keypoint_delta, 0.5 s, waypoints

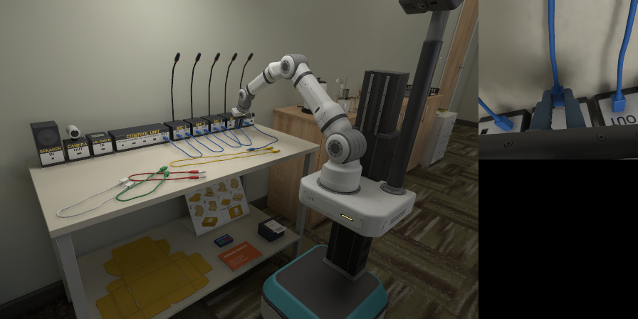R 6 461 1612, -19 90 38, -89 0 -45, 15. Base. Camera 1301, 1 38 92, 100 -3 0

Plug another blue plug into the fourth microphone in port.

R499493500466500486497500492
